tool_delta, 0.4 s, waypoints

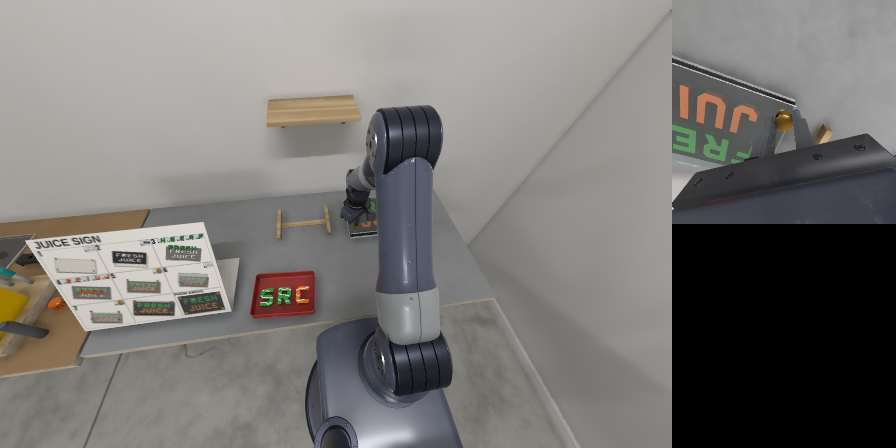R 70 678 521, 0 100 0, -71 0 -70, 25. Base. Head -8 52. Camera 749, 0 79 61, 100 0 0

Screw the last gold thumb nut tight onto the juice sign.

R501497503500500500490 B500500500 E500500
